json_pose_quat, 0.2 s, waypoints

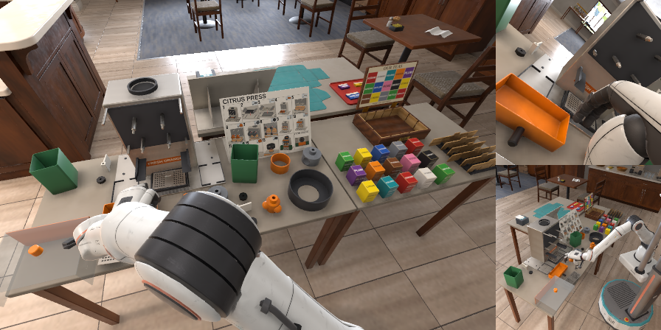R 293 664 104, 25 1 -97, 85 48 23, 102, tips 21 0 177, 34 121 178, 9 126 178, -14 57 94, -30 56 84. Base. Camera 14 186 827, 63 23 -74, 34 -94 0
{"arm": {"position": [0.293, 0.664, 0.104], "rotation": [0.107, 0.504, 0.854, 0.070], "gripper": 0.102, "thumb": [0.021, 0.000, 0.177], "index": [0.034, 0.121, 0.178], "middle": [0.009, 0.126, 0.178], "ring": [-0.014, 0.057, 0.094], "little": [-0.030, 0.056, 0.084]}, "base": [0.000, 0.000, 0.000]}

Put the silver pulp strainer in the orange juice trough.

{"arm": {"position": [0.234, 0.672, 0.106], "rotation": [0.062, 0.504, 0.860, 0.050], "gripper": 0.086, "thumb": [0.021, 0.008, 0.176], "index": [0.034, 0.109, 0.178], "middle": [0.009, 0.114, 0.178], "little": [-0.031, 0.056, 0.084]}}
